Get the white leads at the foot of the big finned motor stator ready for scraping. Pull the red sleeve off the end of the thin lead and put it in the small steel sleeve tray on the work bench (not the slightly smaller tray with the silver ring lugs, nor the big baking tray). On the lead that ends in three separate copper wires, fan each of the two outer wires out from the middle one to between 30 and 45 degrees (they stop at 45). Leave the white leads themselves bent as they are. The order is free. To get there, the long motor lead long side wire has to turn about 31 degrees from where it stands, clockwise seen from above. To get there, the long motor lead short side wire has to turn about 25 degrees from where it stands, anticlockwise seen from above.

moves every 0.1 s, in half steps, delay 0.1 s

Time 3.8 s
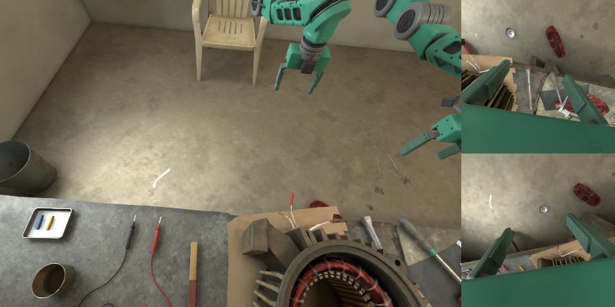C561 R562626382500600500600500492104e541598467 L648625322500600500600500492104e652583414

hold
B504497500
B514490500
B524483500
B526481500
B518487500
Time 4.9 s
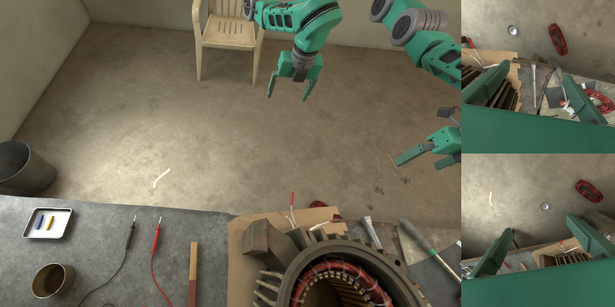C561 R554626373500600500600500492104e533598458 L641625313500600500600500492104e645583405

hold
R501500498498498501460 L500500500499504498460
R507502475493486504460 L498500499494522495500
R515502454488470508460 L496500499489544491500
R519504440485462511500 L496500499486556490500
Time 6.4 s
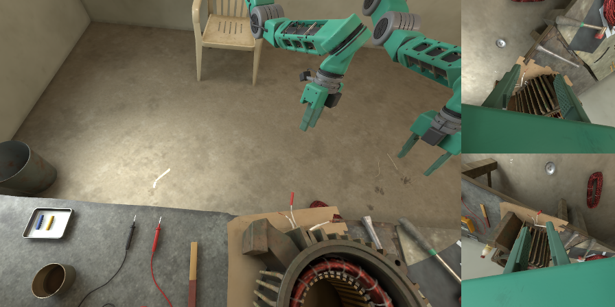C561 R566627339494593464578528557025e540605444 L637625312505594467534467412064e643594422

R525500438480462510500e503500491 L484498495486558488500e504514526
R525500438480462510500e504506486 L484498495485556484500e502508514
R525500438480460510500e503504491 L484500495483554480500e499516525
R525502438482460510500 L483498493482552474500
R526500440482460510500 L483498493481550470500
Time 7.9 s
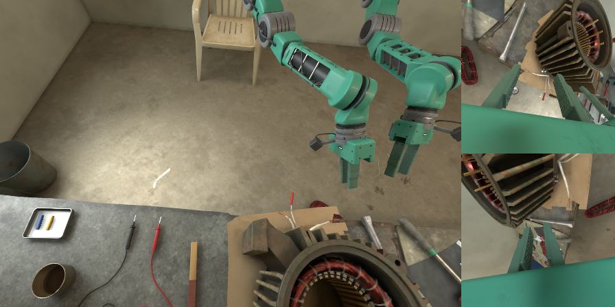C561 R589628294521572434494568573021e545601425 L619624302491571430408467479064e642604436

R533498463496490507500 L478498461494526475500
L489498485497510490500
hold
hold
L502498499500500500500
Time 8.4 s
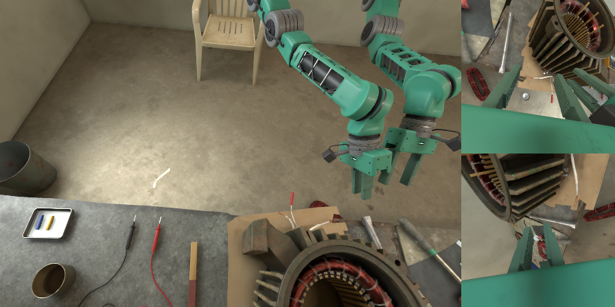C561 R594629288522572434487569571021e549595418 L616624297490570429402481495064e641602431

hold
L500500500
R500504500 L500502500
R500510500 L500508500
R500520500e500520500 L500520500e501514502
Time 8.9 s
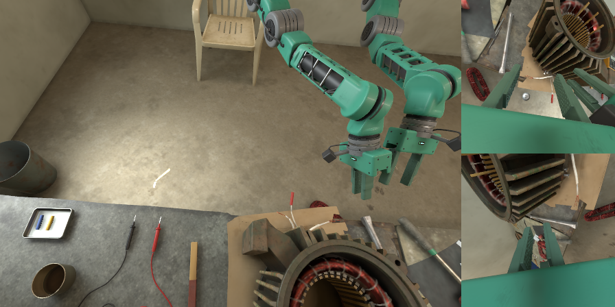C561 R594629288522572434487569571021e549595418 L616624296490570429402481495064e641602431

R500532500e500536500 L500534500e500530500
R500544500e500546500 L498544501e500544500
R500548500e500548500 L500548500e500548500
R500556500e501550502 L500556500e501550502
R500556500e501550502 L500558500e501550502
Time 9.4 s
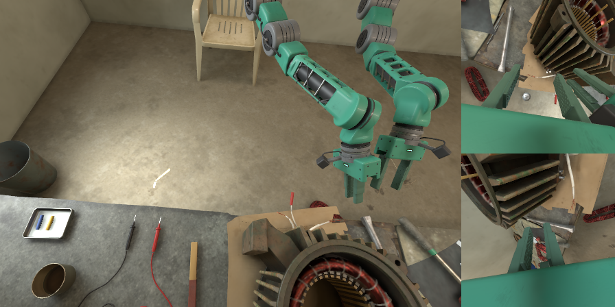C561 R594638288522572434487569571021e549603418 L616634296490570429402481495064e641610431

R500550500e501548502 L500550500e500548500
R500542500e500546500 L500542500e500546500
R500546500e501548502 L500544500e500548500
R500546500e500548500 L500548500e500548500
R500550500e500548500 L500550500e500548500
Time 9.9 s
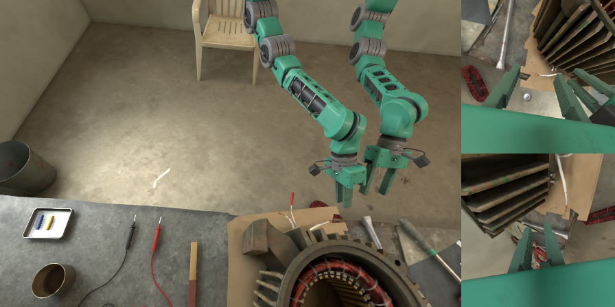C561 R594651288522572434487569571021e549616418 L616647296490570429402481495064e641622432

R500546500e500548500 L500546500e500548500
R500548500e500548500 L500546500e500548500
R500548500e500548500 L500548500e500548500
R500550500e500548500 L500550500e500548500
R500546500e500546500 L500546500e500546500
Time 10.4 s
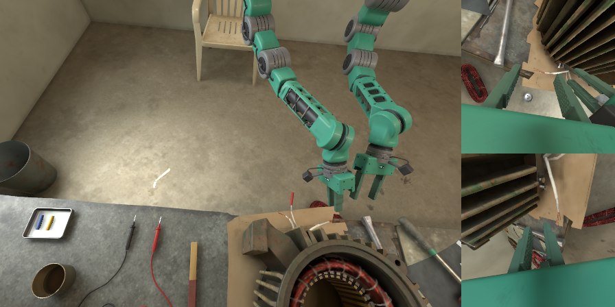C561 R594664288522572434487569571021e549628418 L616659296490570429402481495064e641634431

R500546500e500546500 L500544500e500546500
R500546500e500546500 L500544500e500546500
R500544500e500546500 L500544500e500546500
R500544500e500544500 L500544500e500544500
R500542500e500544500 L500544500e500544500
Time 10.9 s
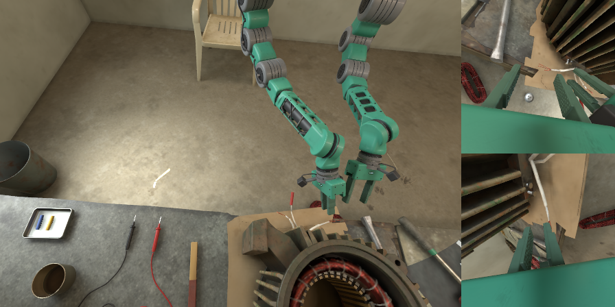C561 R594675288522572434487569571021e549640418 L616670296490570429402481495064e641646431

R500540500e500544500 L500542500e500544500
R500532500e500542500 L500532500e499542498
R500522500e500530500 L500520500e499530498
L499508498
hold
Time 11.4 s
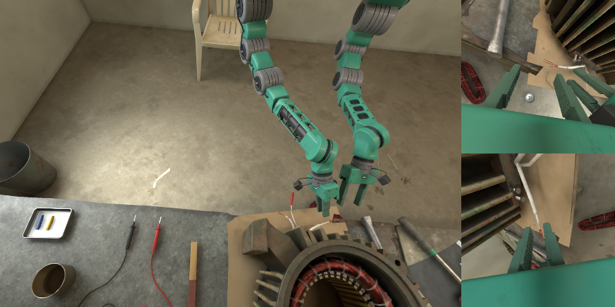C561 R594683288522572434487569571021e549650418 L616678296490570429402481495064e641656431

hold
hold
hold
hold
R504516486 L500508494
R508532472 L498514488
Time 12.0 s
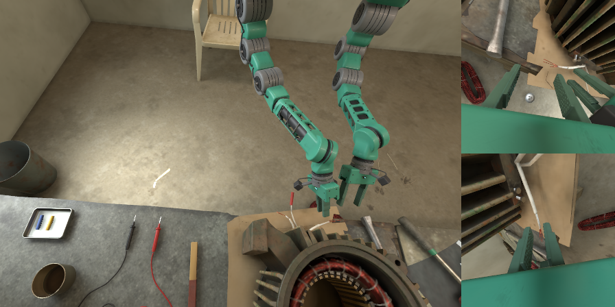C561 R594683288522572434487569571021e549650418 L616679296490570429402481495064e641656431

R510538465 L499520484
R511532467 L499518484
R509528474 L499520484
R507524481 L498518486
R503514489 L499514490
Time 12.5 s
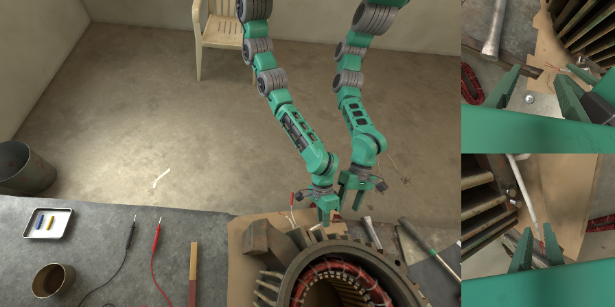C561 R597691280522572434487569571021e551646412 L616683292490570429402481495064e640656428

hold
hold
R500500500500500500479
R500500500
hold
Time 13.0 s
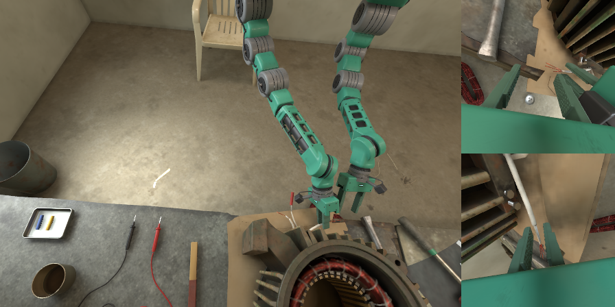C561 R597692279522572434487569571021e552644410 L615684291490570429402481495064e640656427

L500500500
hold
hold
hold
hold
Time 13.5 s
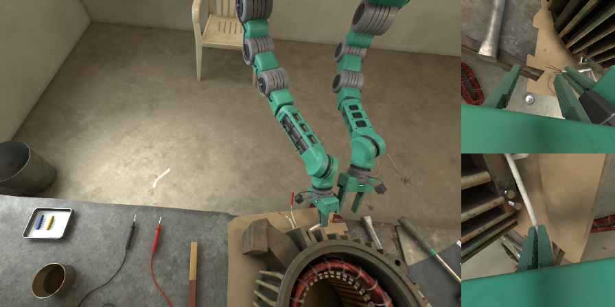C561 R597692279522572434487569571004e552644410 L615684291490570429402481495064e640656428

hold
R500500500500500500500
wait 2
L498504486500498500500
L498508471
L495510464
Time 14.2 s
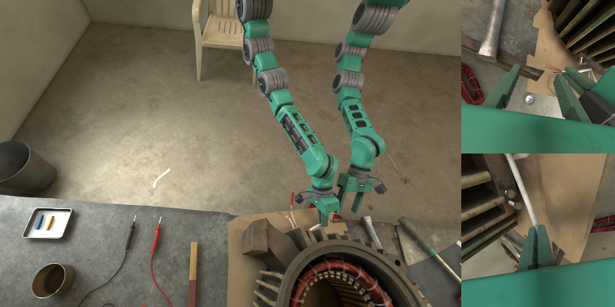C561 R597692279522572434487569571003e552644410 L615685291490570429402481495064e640656427

L496510466
L497510478
L499508490
L502508499
L502508499
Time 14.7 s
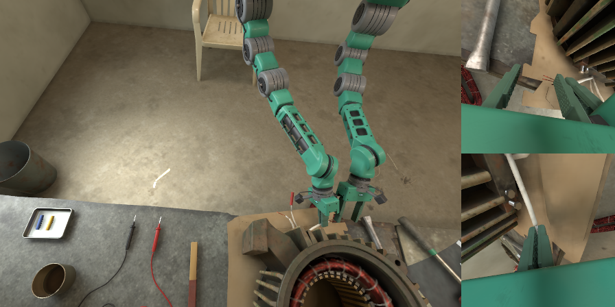C561 R597692279521572434487569571003e552644410 L615687284490570429402481494064e639654421

L501508502
L500508506
L499508511
L498508515
L498508515
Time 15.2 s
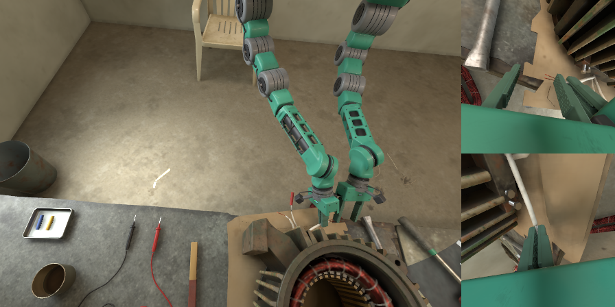C561 R597692279521572434486569571003e552644410 L615688284490570429402480494064e639655422

L500506513
L499506509
L500506506
L501500504
L504494501
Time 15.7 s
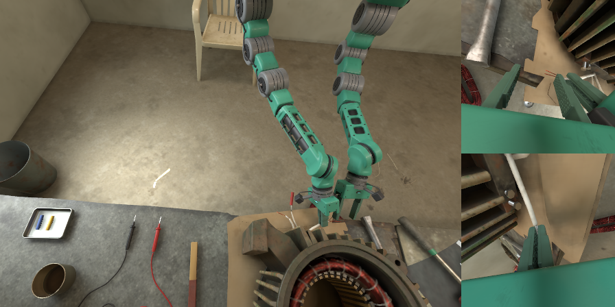C561 R597693279521572434486569571003e552644410 L615688286490569429402480494064e639656424

L510488493
L516486485
L521488481
L522498483
L515502489
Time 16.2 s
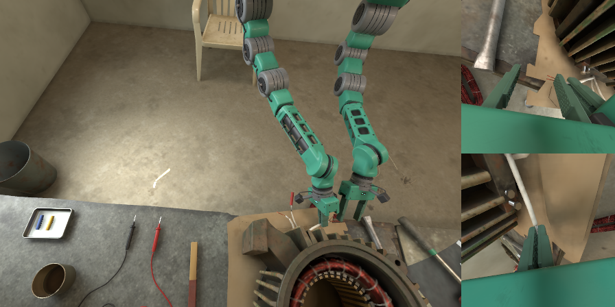C561 R597692279522572434487569571003e552644410 L617686284490570429402481494064e640655421

L506506494
L502506499
L502508499
L501506498
L501506496
